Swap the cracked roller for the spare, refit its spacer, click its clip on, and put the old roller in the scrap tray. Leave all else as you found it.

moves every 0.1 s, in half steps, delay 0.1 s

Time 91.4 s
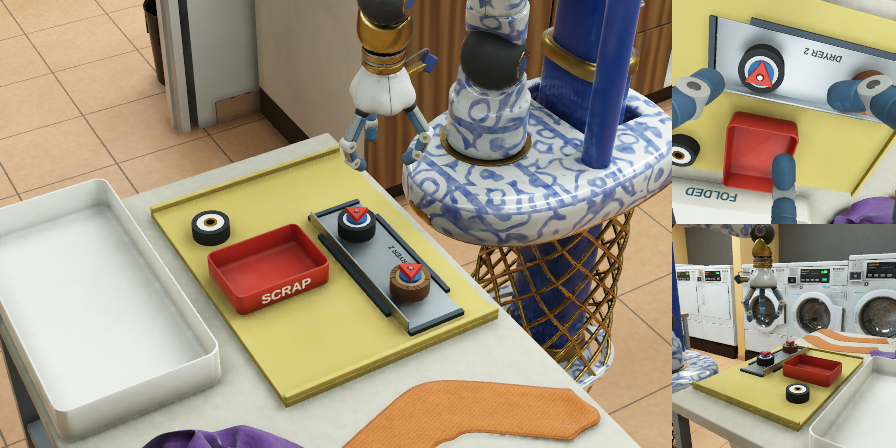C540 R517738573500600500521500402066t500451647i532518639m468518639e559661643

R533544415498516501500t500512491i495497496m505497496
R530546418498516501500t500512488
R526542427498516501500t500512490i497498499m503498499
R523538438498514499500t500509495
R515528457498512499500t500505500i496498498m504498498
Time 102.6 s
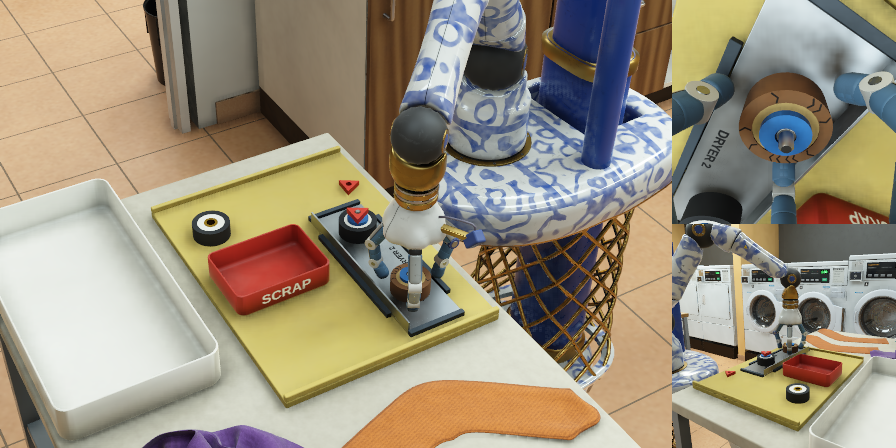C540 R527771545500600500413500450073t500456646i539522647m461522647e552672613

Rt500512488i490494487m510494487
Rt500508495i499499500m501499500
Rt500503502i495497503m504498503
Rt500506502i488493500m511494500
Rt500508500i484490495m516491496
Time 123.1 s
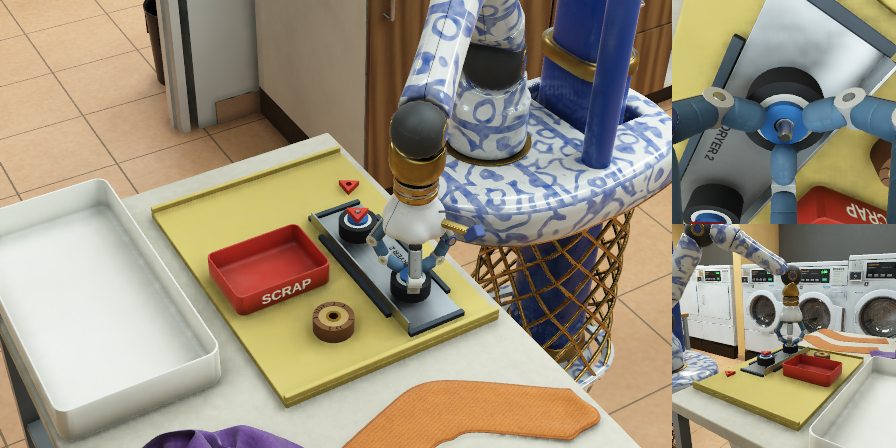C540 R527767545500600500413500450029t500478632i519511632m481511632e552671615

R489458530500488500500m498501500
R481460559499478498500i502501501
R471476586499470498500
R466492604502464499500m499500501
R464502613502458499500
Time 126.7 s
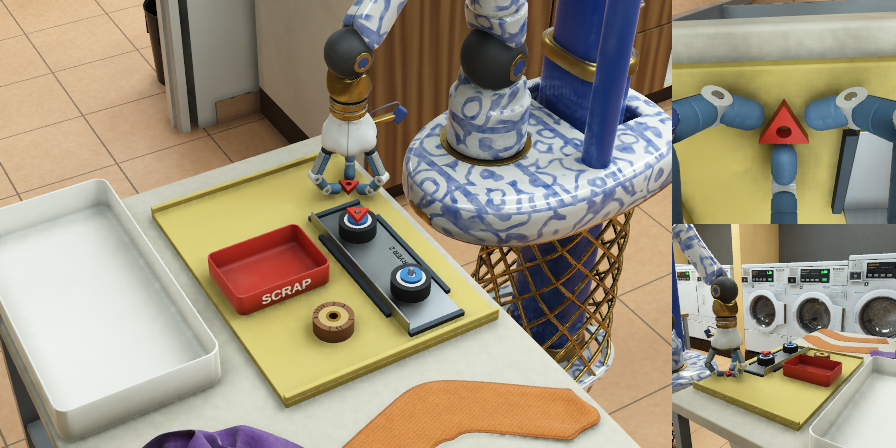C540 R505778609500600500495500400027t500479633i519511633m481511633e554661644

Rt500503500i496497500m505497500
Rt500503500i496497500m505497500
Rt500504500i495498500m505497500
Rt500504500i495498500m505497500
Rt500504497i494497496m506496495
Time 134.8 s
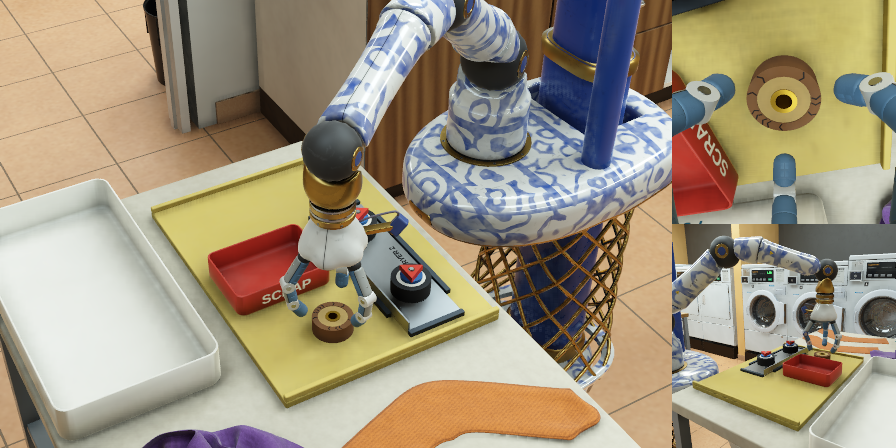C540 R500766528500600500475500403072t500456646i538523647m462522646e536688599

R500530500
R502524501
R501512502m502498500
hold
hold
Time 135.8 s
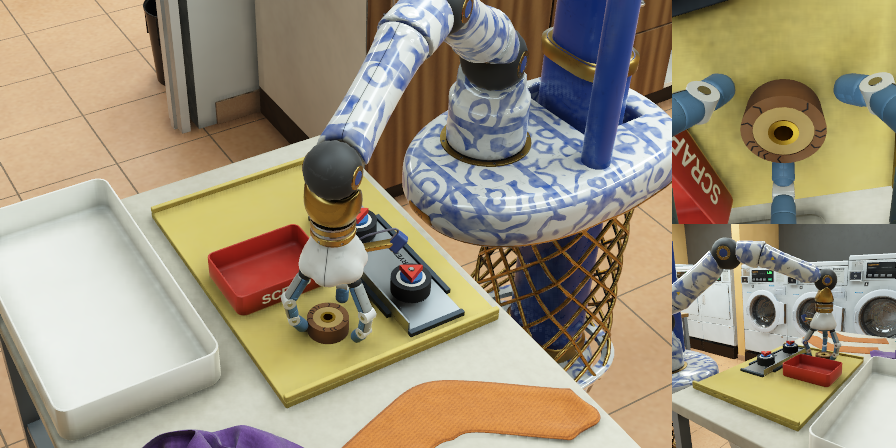C540 R500770528500600500475500403072t500456646i538523647m462521647e536689598

R498438501m499501500
R500450500
R500466500
R500484500
hold
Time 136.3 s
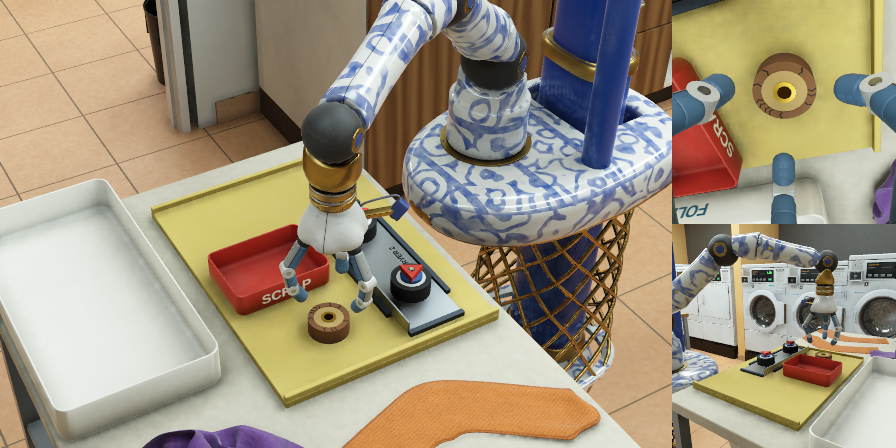C540 R500757528500600500475500403072t500456646i538523647m462522647e537687600

hold
R496514499
R491530498
R491542498
R496548499
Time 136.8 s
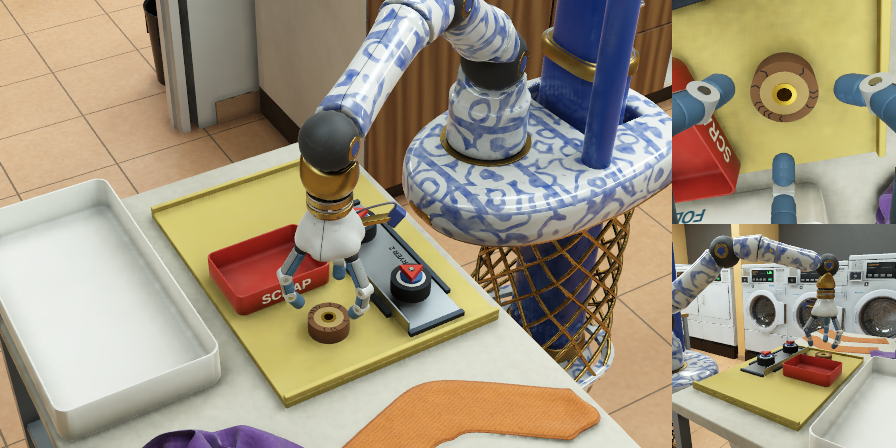C540 R498763528500600500475500403072t500456646i538523647m462522647e536688599

R498546501
R498538501
R500530500
R500522500
R500510500
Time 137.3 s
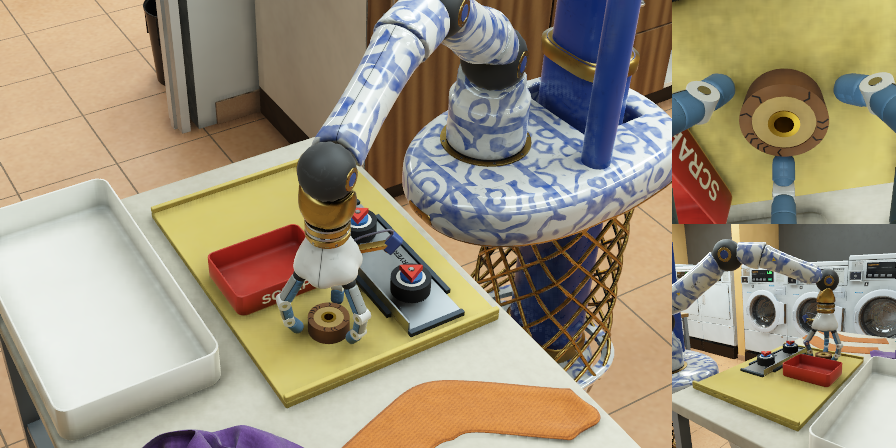C540 R498773527500600500475500403072t500456646i538523647m462522647e535691597

R501502502
hold
R500500500
Rt500503497i498498497m502499497
Rt500507492i493495490m507496490
Rt500510489i490494487m510494487
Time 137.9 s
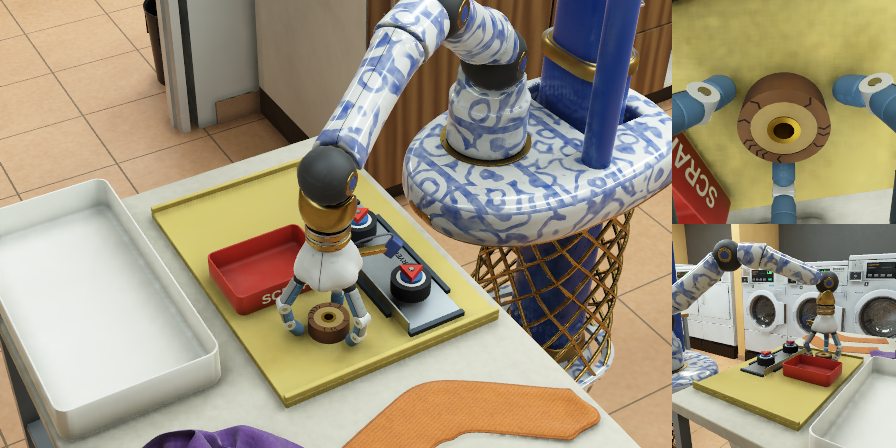C540 R498774528500600500475500403068t500458645i536521645m464521645e535691597

Rt500510492i495497496m505498496
Rt500506499i497498501m503499501
Rt500505501i491495500m509495500
Rt500509499i485491495m515490495
hold
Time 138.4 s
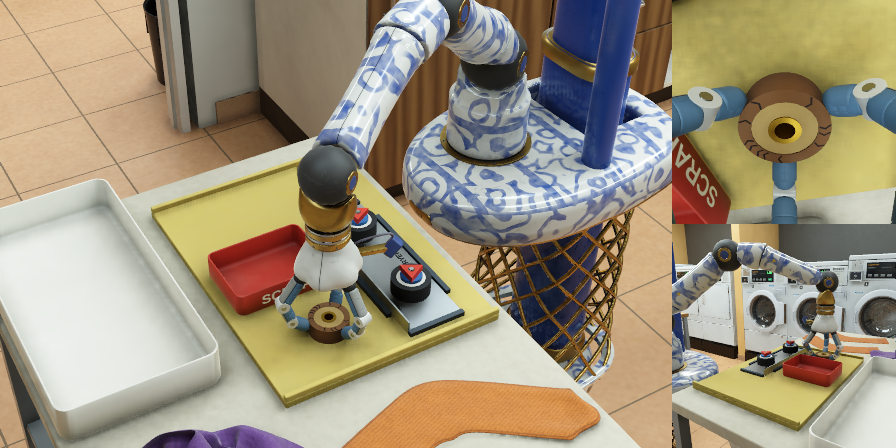C540 R498774528500600500475500403052t500465639i529517639m471517639e535690597

Rt500511497m514493495
hold
hold
R500470500
R499442502
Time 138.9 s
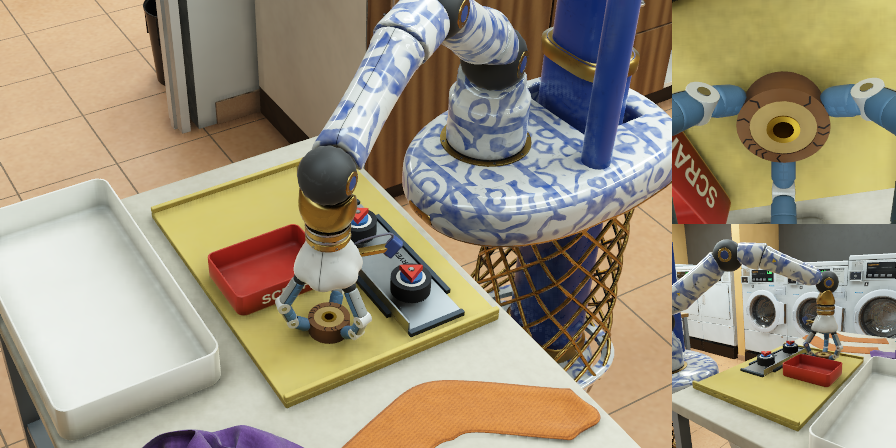C540 R498773528500600500475500403052t500465640i529517639m471516639e534691597

R490424511500504500500
R480424524502510499500
R458450553502512499500
R438482577500514500500
R430498585500516500500
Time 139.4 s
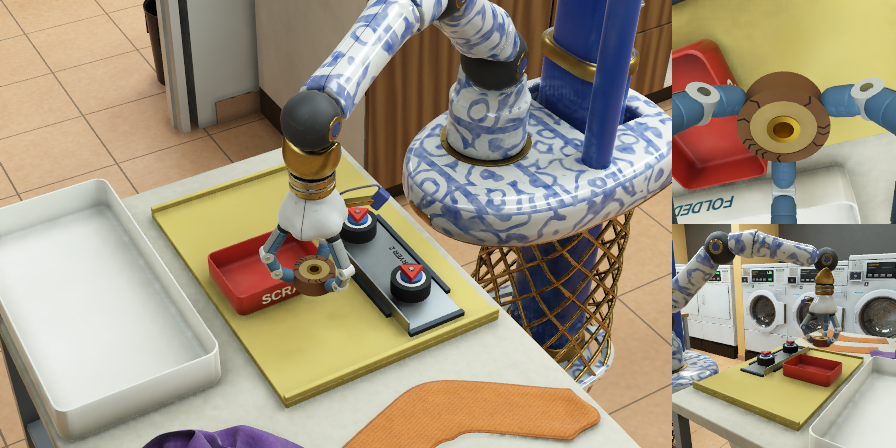C540 R491757536500600500468500405052t500465640i529517639m471517639e534685603

R434500580500516500500
R447502566500516500500
R457500555500516500500
R471500537502512499500
R481500524502510499500
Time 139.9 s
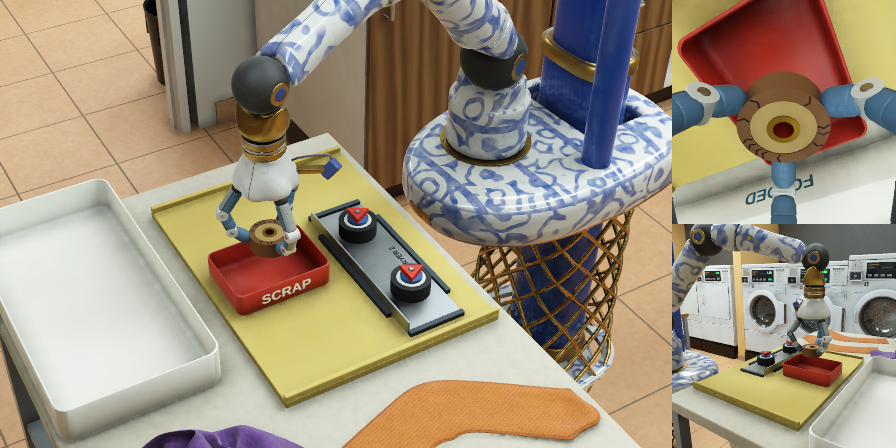C540 R475757555501600500453500412052t500465640i529517639m471517639e530680614

R490500511
hold
hold
hold
R498510501500502500500
R498524501
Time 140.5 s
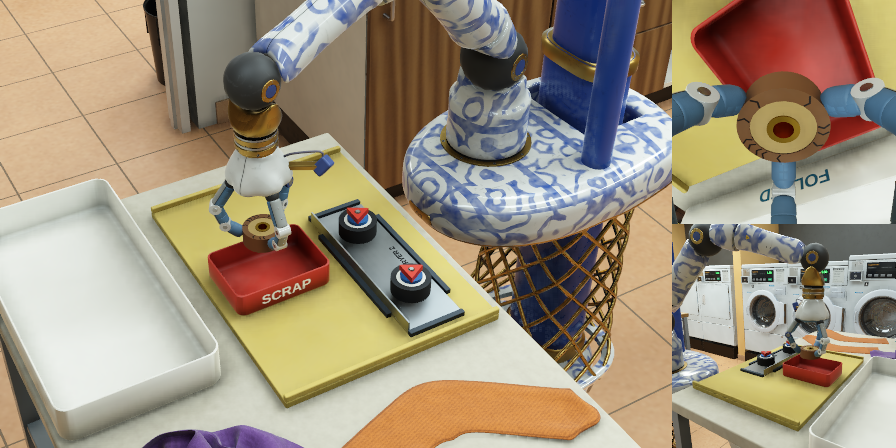C540 R474757556501600500451500413052t500465640i529517639m471517639e529680614

R498542501
R500552500
R500548500
R500536500
R500526500e504504491
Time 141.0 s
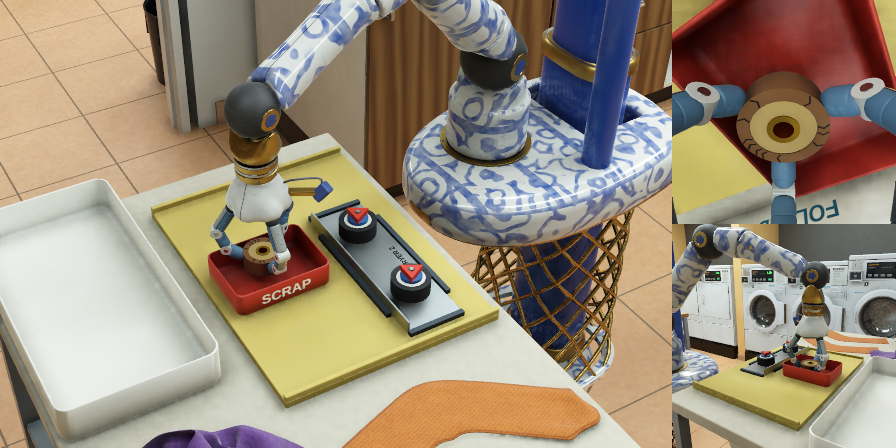C540 R474769556501600500450501413052t500465640i529517639m471517639e527682612

R502520501
R502510499
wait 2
Rt500505498i493496498m507496498
R500502500t500499500i499500500m501500500
Rt500499501i501500501m499500501
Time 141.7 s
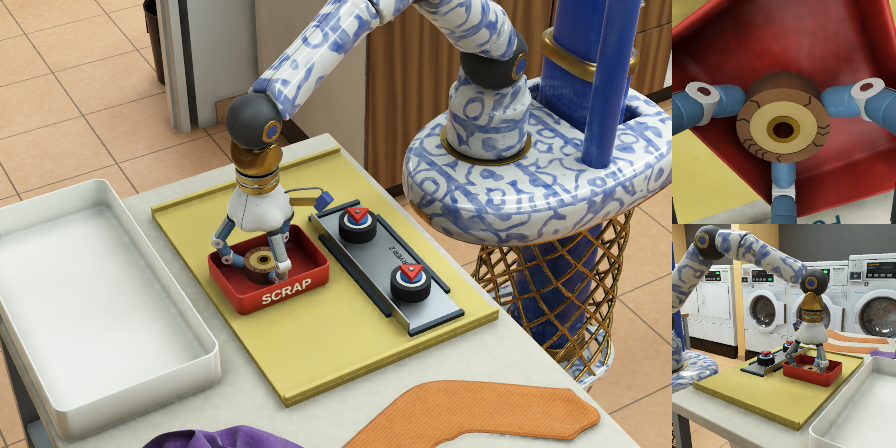C540 R474773556501600500450500413053t500464640i530517639m470517639e528683610

R500496500t500499503i501501503m499501503
R500480500t500500502m499501503
R500462500t500501501i500500502
R500452500t500500501
R501452502t500498501i501500500
R498470501t500497500i502501500m498501500
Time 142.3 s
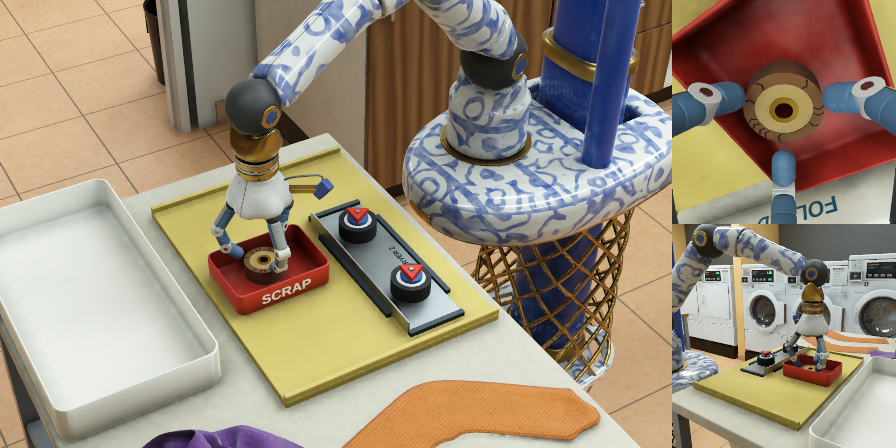C540 R474766556501600500450500413056t500464643i531518642m469518642e529681612

R498490501t500498499
Ri502502500m498502500
Rt500499499m498501500
R502496499t500496503i504502503m496502503
R500480500t500491504i508505504m492505504
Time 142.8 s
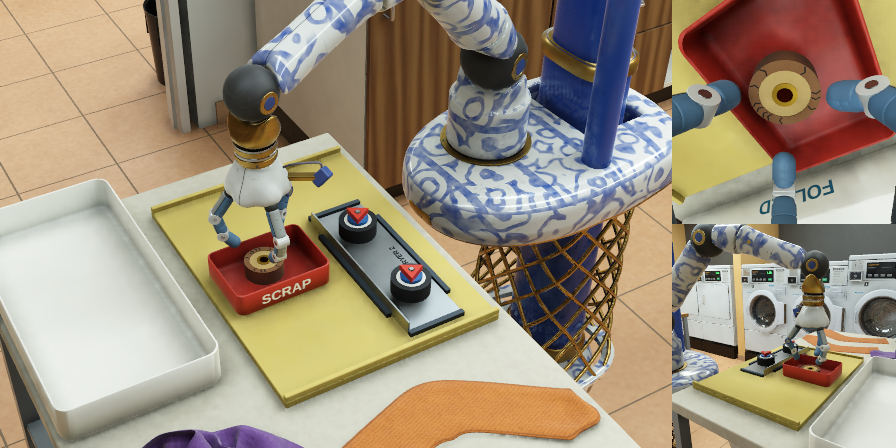C540 R474762557501600500450501413062t500461642i534520642m467519642e529681612

R502458501t500487504i512507504m488507504
R510434508t500484502i514508502m486508502
R520418511t500483501i515509501m485509501
R539420523t500486500i513507500m487507500
R554434531
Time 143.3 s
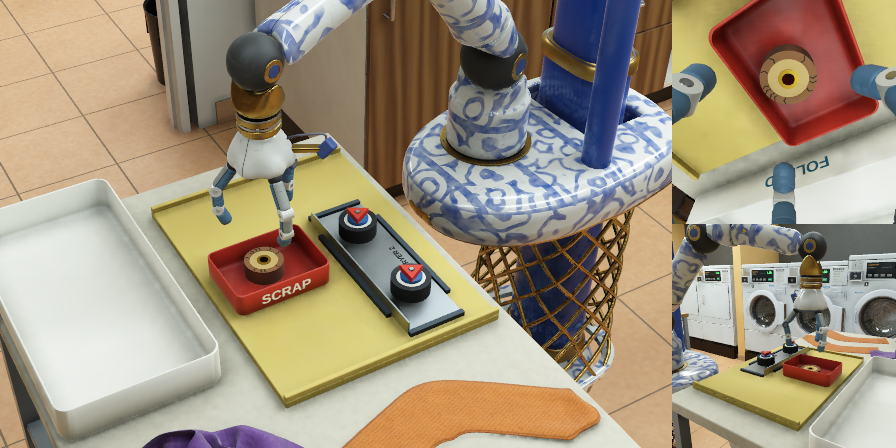C540 R477746558500600500450500413106t500438647i553531647m447530647e534675618

R556452533
R551468530
R539480523
R525488516
R512496507
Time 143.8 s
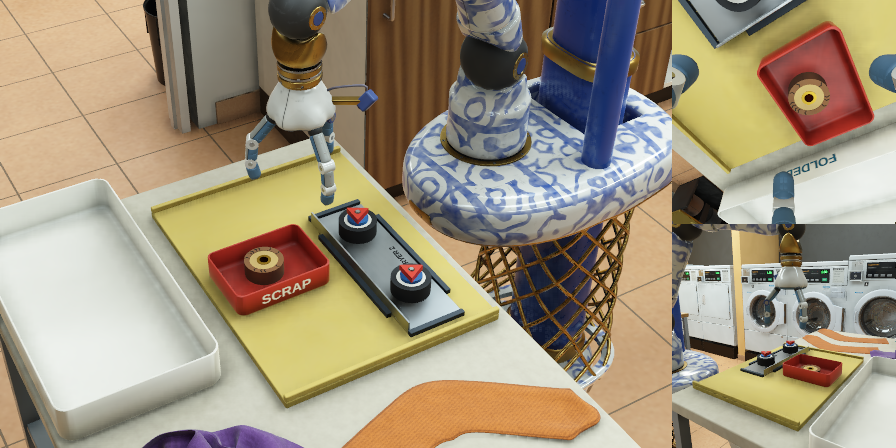C540 R490736566500600500450500413118t500433647i558533647m442533647e544667627

hold
hold
hold
hold
hold
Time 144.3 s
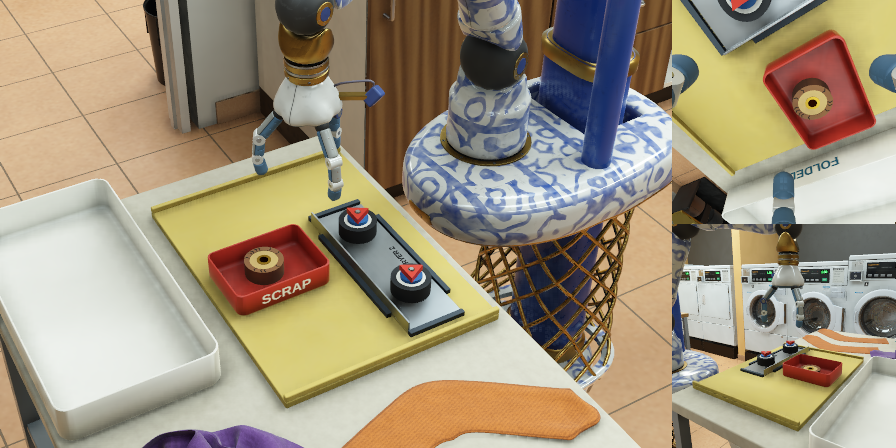C540 R491736566501600500450501413118t500433647i558533647m442533647e544667627

hold
hold
hold
hold
hold
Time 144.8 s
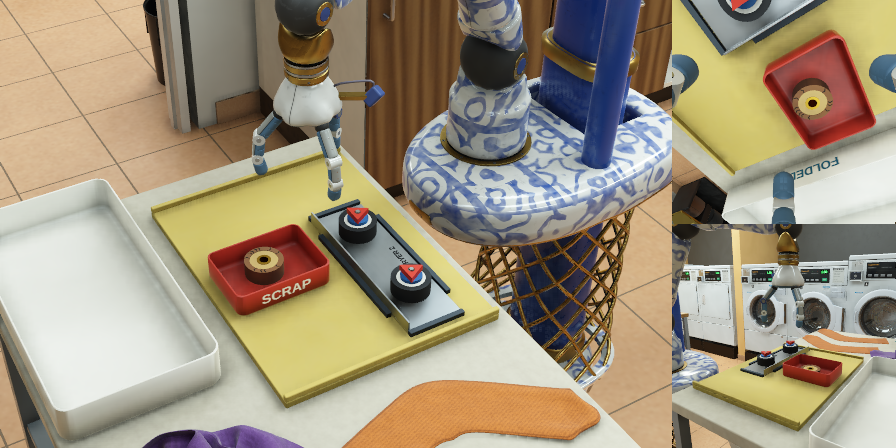C540 R491736566501600500450501413118t500433647i558533647m442533647e544667627

done
